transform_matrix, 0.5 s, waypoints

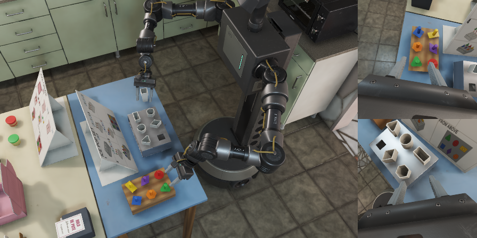R 593 -70 131, 27 50 -82, 88 -47 0, 59. L 621 436 186, 59 -1 -81, -3 -100 0, 57. Camera 819 1013 1501, -21 -53 -82, -94 35 2
right matrix: 0.382 0.885 0.268 0.593 0.727 -0.466 0.504 -0.070 0.571 0.002 -0.821 0.131; gripper: 0.059
left matrix: 0.808 -0.028 0.589 0.621 -0.024 -1.000 -0.014 0.436 0.589 -0.002 -0.808 0.186; gripper: 0.057

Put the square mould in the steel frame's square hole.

right matrix: 0.063 0.997 0.042 0.565 0.817 -0.076 0.572 -0.196 0.573 -0.002 -0.819 0.122
left matrix: 0.808 -0.029 0.588 0.621 -0.025 -1.000 -0.014 0.436 0.589 -0.003 -0.808 0.186
